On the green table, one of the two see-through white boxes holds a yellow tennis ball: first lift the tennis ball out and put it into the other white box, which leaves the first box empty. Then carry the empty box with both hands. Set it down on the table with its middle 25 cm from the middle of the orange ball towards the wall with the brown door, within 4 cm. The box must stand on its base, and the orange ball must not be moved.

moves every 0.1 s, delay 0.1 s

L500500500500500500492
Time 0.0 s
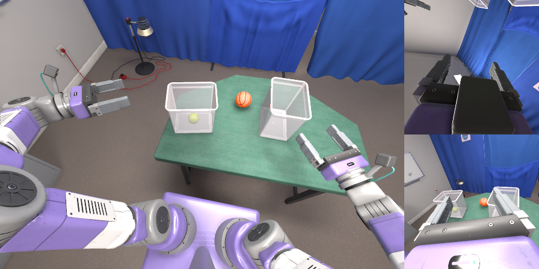C561 R580610313472507596596501528094e552559218 L443595339590511542457523587094e427562255

L502502502501501502500
L505505506502502505500
L509510512503504508500
L513515517505505512500
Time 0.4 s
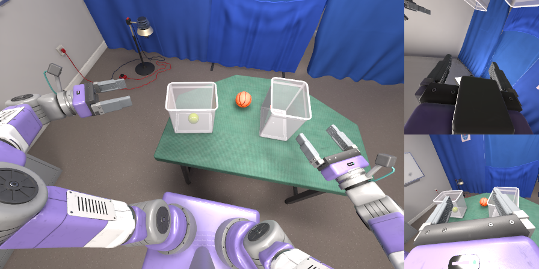C561 R580610313472507596596501528094e552559218 L445597342591516539458517589086e427562258

L515518520506506515500
L516519521506507516500
L516519522506507516500
L516519522506506516500
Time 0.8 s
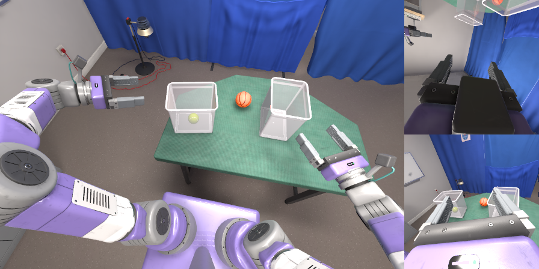C561 R580610313472507596596501528094e552559218 L452606350589533532466500594086e428563266

L516519522506506516500
L515519522507507516500
L515519522507507516500
L515519522506506516500
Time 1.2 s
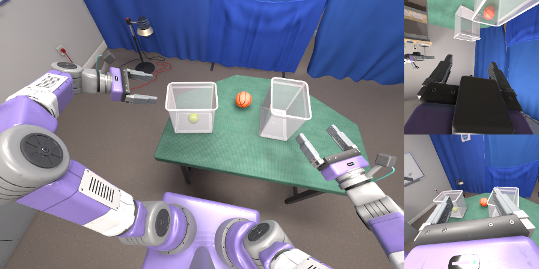C561 R580610313472507596596501528094e552559218 L459614360582550528478484596086e429564274

L515518522506506516500
L515518522507507516500
L515518523507507516500
L514518523506506516500
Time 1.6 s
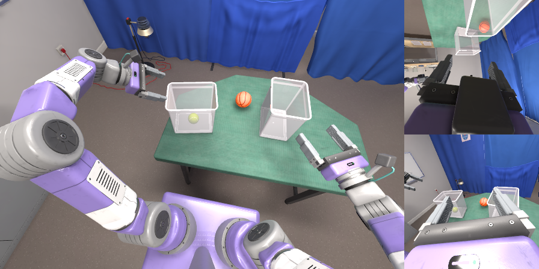C561 R580610313472507596596501528094e552559218 L465622370570566525493471595086e433565282

L514518523506506516500
L514518522507507516500
L514518523507507516500
L514518523506506516500
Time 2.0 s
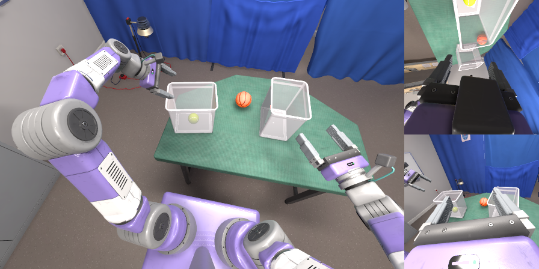C561 R580610313472507596596501528094e552559218 L471630380556579526511462592086e438567291

L514518523506506516500
L514517523507507516500
L514518523507507516500
L514518523507507516500
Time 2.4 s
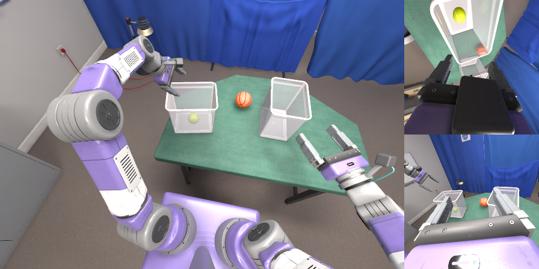C561 R580610313472507596596501528094e552559218 L477637389539588529530458586086e446570300

L514519524507506516500
L513520524506506516500
L513523523506506515500
L512525522506506515500
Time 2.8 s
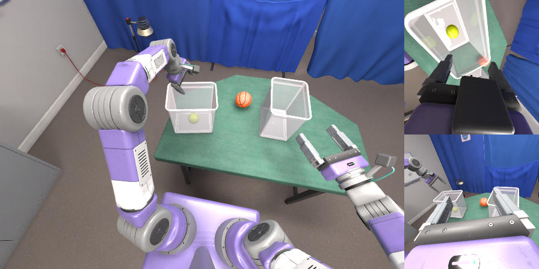C561 R580610313472507596596501528094e552559218 L483646400521591535548460578086e457575308

L510524517505505512500
L506521510503503507500
L502514504502501503500
L500506501
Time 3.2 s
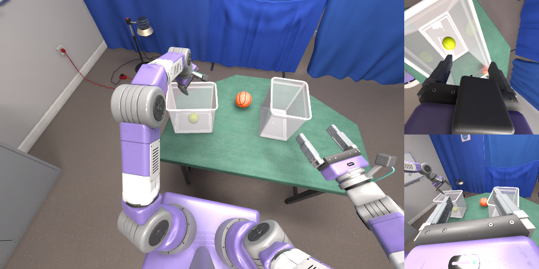C561 R580610313472507596596501528094e552559218 L486655405511592538556462573086e464579312

L500501500
hold
hold
L500506499499500500500
L500515498498500500500
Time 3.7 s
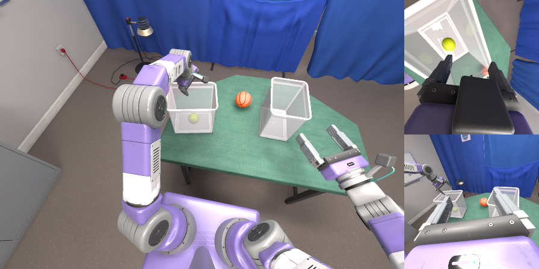C561 R580610313472507596596501528094e552559218 L486656405511592539556462573086e464580312

L500526498496501501500
L500536497494501501500
L500543496493500500500
L500545496492500500500
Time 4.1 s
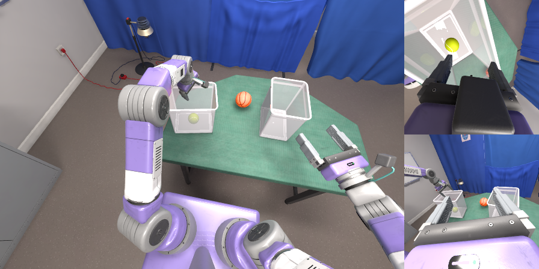C561 R580610313472507596596501528094e552559218 L486668404511594532557468575086e465586318

L499545496492500501500
L500545496492500501500
L501546496493500501500
L500546496493500501500
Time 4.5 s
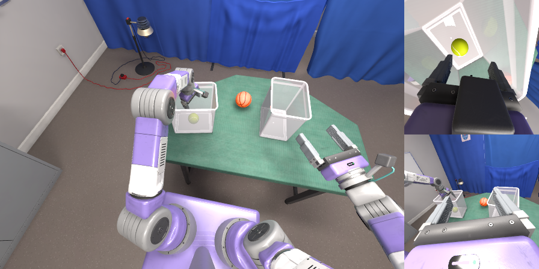C561 R580610313472507596596501528094e552559218 L486688402509597521557478579086e468597326

L500545495492500501500
L500545495492500501500
L500541496494500500500
L500534497495500500500
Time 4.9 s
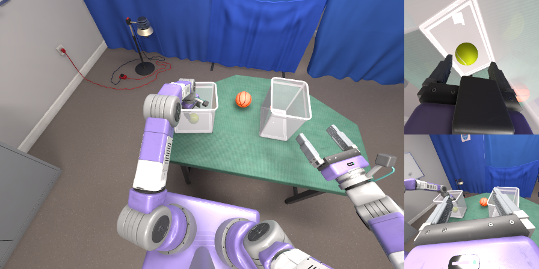C561 R580610313472507596596501528094e552559218 L486707400508599509558488581086e469612332

L500525498496500500500
L500519498497500500500
L499511499498500500500
L500504499
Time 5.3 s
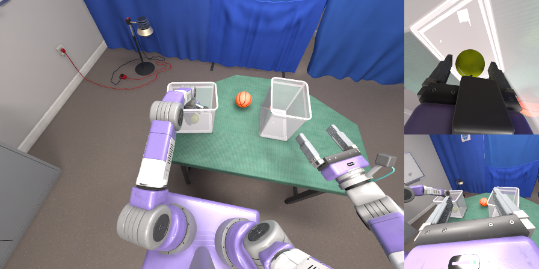C561 R580610313472507596596501528094e552559218 L486718399508600504558493581086e470620334

hold
hold
L500500501500500501464
hold
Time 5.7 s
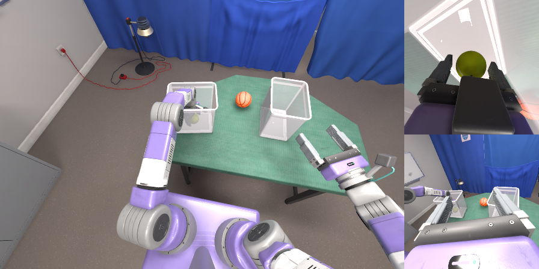C561 R580610313472507596596501528094e552559218 L486718399507600503558493581086e470621334

L500500500
hold
hold
hold
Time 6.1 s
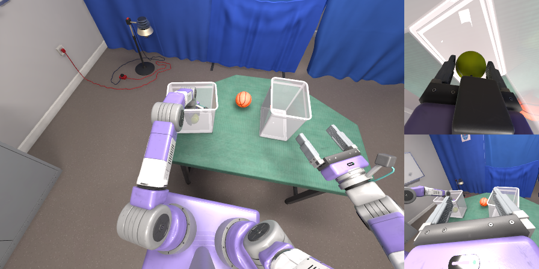C561 R580610313472507596596501528094e552559218 L486718399507600503558493581065e470621334

hold
hold
hold
hold
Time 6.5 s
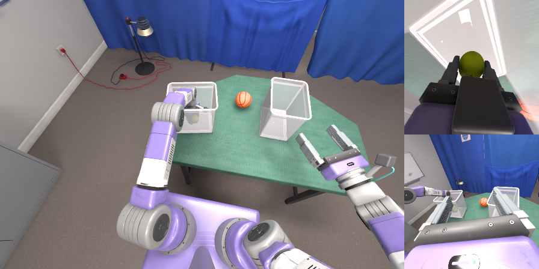C561 R580610313472507596596501528094e552559218 L486718399507600503558493581054e470621334

hold
R499500501500500500492 L500498500
R497502505498499501500 L500489501502500499500
R493504511495497503500 L500478502504500499500
R489507519492495506500 L500464504506500499500
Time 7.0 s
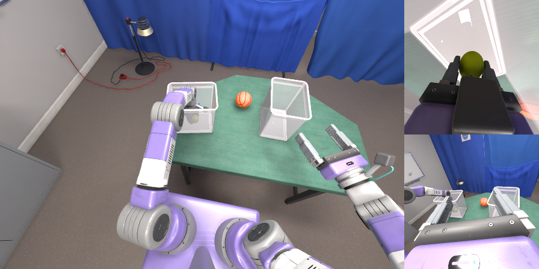C561 R580611315471509595596503529086e553559219 L486715399508600505558491581052e470616333

R486509525489494507500 L500454504508500500500
R484511528487494508500 L500448505509500500500
R483511529487494508500 L500447504508500499500
R482511529487493508500 L500447505508500499500
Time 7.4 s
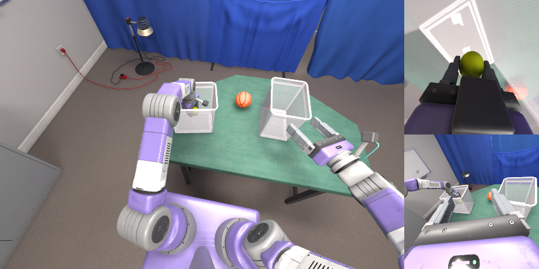C561 R573615326461521590592518535086e561559225 L486695401509598517558481579052e468599326

R482510530487493508500 L500447505509500499500
R482510530487493509500 L501447505509500499500
R482510529487493509500 L500446505509500499500
R482511529487493508500 L499447505508500499500
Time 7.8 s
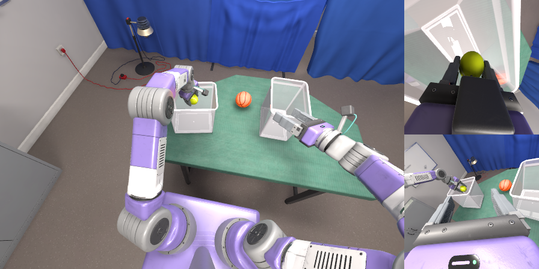C561 R565619339448531580584537540086e571561236 L486672403510595530557470576052e466585317

R482511530487493508500 L502448503508500498500
R479512532487493509500 L511453497504500494500
R477513533487494508500 L520460490501501489500
R475513532489495507500 L528472486499502484500
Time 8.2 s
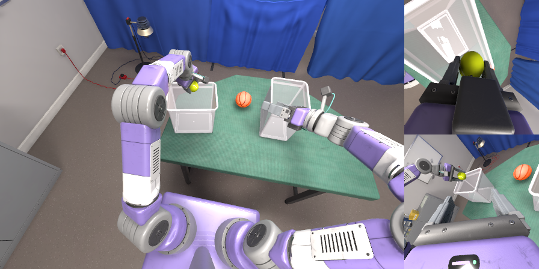C561 R557624352436538566574555539086e581566251 L489651403517591538555459573052e462577309

R475513529491496506500 L531483483498502481500
R480511522495497503500 L532491482497502481500
R486508514498499501500 L533494482498502481500
R493504506 L533495482498502480500
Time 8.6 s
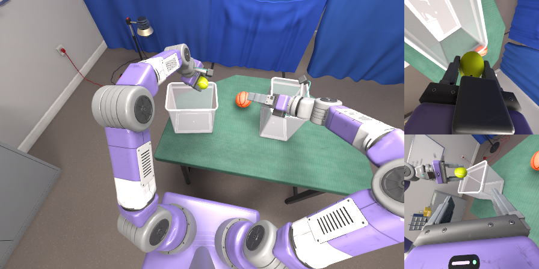C561 R547630363429541558567564537086e584572263 L503644395541584535545448573052e455574306

L532495481498501480500
R500500500500500500500 L532496481498502481500
L532496482498502481500
L532496482498502480500
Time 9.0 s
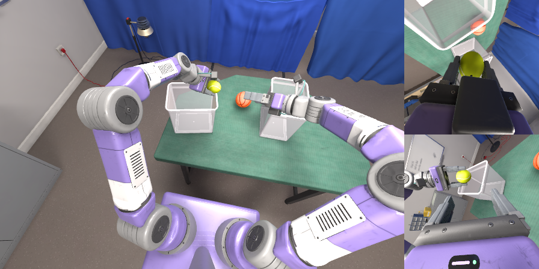C561 R546630364430541558567564536086e584572264 L517642387564570531530439574053e449574306

L531496482498502480500
L530496482498502481500
L528496484498502483500
L521496488499501487500
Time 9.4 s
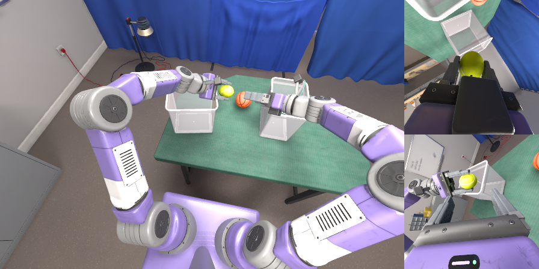C561 R546630364430541558567564536086e584572264 L530640380582550527514436575053e441579310

L514497492499501491500
L506499495499501495500
L502500498
hold
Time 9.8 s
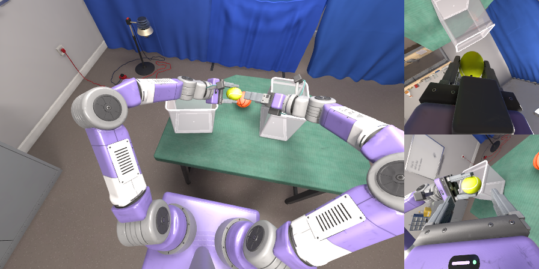C561 R546630364430541558567564536086e584572264 L535640377588541526508436576053e439582312

hold
R493504505
R485508512
R478513518
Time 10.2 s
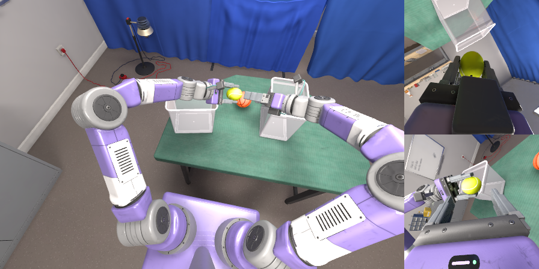C561 R544631366429541558567564536086e584573266 L535639377588541526508436576052e439582312

R475515521
R476514519
R480511516
R485508512
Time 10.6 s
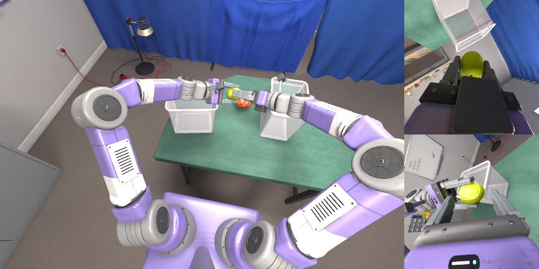C561 R534637374429541558567565536086e584578275 L535640376588541526508436576052e439582312

R489506509
R495503505
hold
R500500500
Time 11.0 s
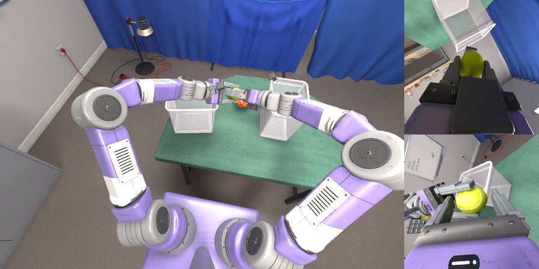C561 R531639377429541558567564536086e583579278 L535640376588541526508436576052e439582312

R500500500500500500464
hold
R500500500
hold
hold
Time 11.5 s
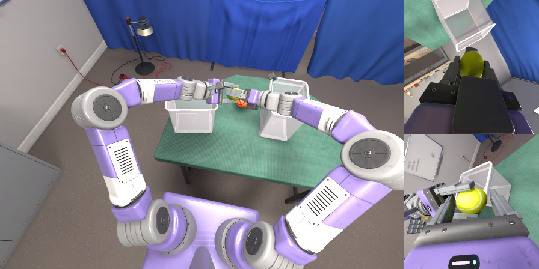C561 R530639377429541558567565536066e583579279 L535640376588541526508436576052e439582312

hold
hold
hold
hold
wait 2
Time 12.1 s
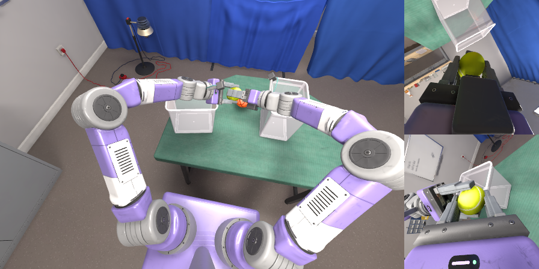C561 R530639377429541558567565536052e583579278 L535640376588541526508436576052e439582312

hold
L500500500500500500534
hold
hold
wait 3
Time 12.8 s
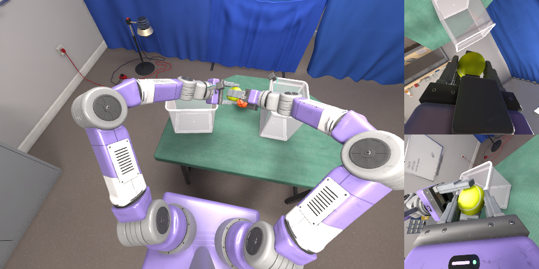C561 R530639377429541558567564536053e583579279 L535640377588541526508436576074e439582312

hold
hold
R501499499 L499499500
R507496494 L493497498
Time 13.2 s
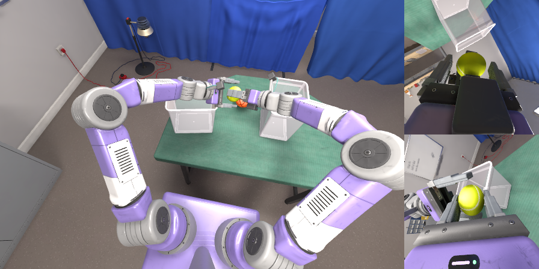C561 R531639377429541558567564536053e583579278 L535639376588541526508436576086e439582311

R515492489 L485493496
R525491488499501497500 L475488492
R533493493498502493500 L468485490
R538499503497503489500 L465484489
